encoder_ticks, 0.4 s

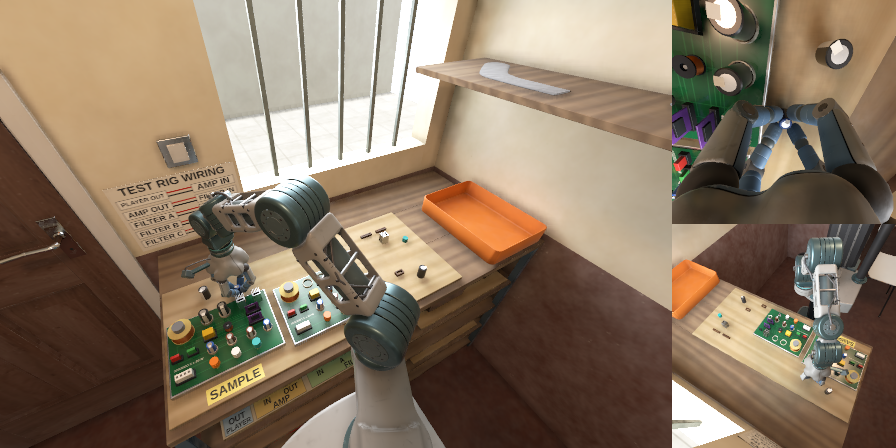R joints 26 -58 36 88 0 56 65, 583 162 44, 0 0 -100, 84 -55 0, 16, tips 0 -16 158, 19 0 157, 0 19 157, -17 0 158. Torso joints 572. Base. Camera 15 125 713, 67 -35 -65, -46 -89 0
2345,1386,2457,3049,2048,2685,2790,16,0,-16,158,19,0,157,0,19,157,-17,0,158,572,0,0,2048

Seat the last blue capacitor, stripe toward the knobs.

2344,1386,2452,3049,2049,2690,2790,0,0,-1,149,-2,0,146,0,-2,146,6,0,145,572,0,0,2048
